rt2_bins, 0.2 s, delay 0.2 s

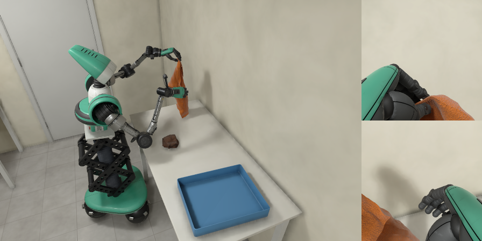R 571 -81 320, 29 80 -53, 94 -33 2, 60, tips 15 9 124, 21 84 125, 3 84 126, -13 85 121, -28 86 110. L 631 70 488, 66 -26 -70, -65 26 -71, 1, tips 15 -39 125, 22 -56 127, 2 -54 128, -13 -48 122, -28 -49 109. Base. Camera 49 -1519 1123, 28 77 -57, 93 -36 -3

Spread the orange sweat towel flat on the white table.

0 131 130 130 128 128 140 122 128 130 128 128 125 128 128 126 128 128 126 128 128 127 128 128 128 128 128 128 128 255 128 128 128 128 128 128 128 128 128 128 128 128 128 128 128 128 128 128
